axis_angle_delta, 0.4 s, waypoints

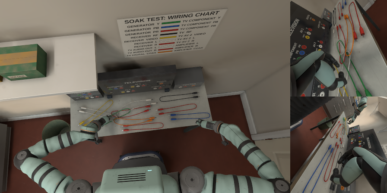R 349 -401 125, 39 -12 -91, 29 96 0, 8, tips 14 25 91, 15 54 92, 5 37 62. L 435 170 54, 21 18 -96, -57 82 3, 8, tips 15 -25 90, 15 -54 91, 6 -36 62. Base. Camera 224 -50 1218, 28 -4 -96, -12 -99 0

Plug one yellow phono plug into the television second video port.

right position: 0.0 0.0 0.0; gripper: 0.8; thumb: 0.0 0.0 0.0; index: 0.0 0.0 0.0; middle: 0.0 0.0 0.0
left position: 0.4 4.3 -0.3; rotation: 0.08 -0.09 0.99 25.5; gripper: 0.8; thumb: 0.0 0.0 0.0; index: 0.0 0.1 0.0; middle: 0.0 0.0 0.0
base: 0.0 0.0 0.0
